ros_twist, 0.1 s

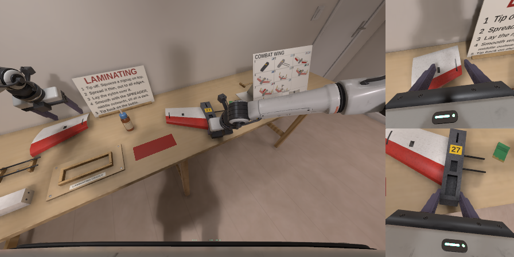R 559 -114 21, 47 9 -88, 19 -98 0, 55. L 608 600 89, 39 19 -90, 45 -90 1, 92. Base. Head 0 49. Camera 148 0 507, 66 0 -75, 0 -100 0

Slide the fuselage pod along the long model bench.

right_twist: {linear: {x: 0.051, y: 0.101, z: 0.000}, angular: {x: 0.00, y: 0.00, z: 0.24}}
right_gripper: {position: 0.055}
left_twist: {linear: {x: 0.000, y: 0.000, z: 0.000}, angular: {x: 0.00, y: 0.00, z: 0.00}}
left_gripper: {position: 0.092}
cmd_vel: {linear: {x: 0.000, y: 0.000}, angular: {z: 0.00}}
head: {pan: 0.00, tilt: 0.00}
